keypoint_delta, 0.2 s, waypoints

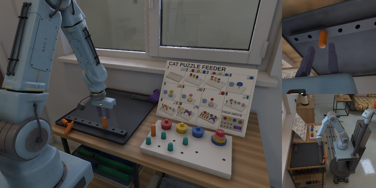R -199 443 708, 1 100 0, -90 1 43, 33. Base. Camera 532, -1 44 90, 100 3 0

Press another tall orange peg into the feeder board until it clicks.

R501522499 B500500500
